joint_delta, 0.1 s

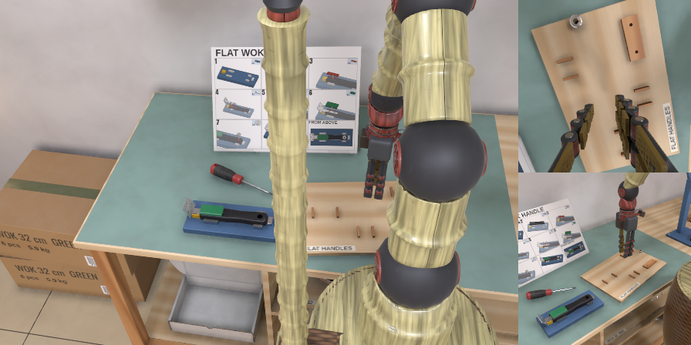R joints -5 3 38 109 2 30 -80, 461 45 102, -1 2 -100, -99 11 1, 34. Torso joints 145. Camera -504 127 1080, 70 15 -70, 15 -99 -6

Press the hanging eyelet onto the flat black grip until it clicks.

R569515502486486496446500
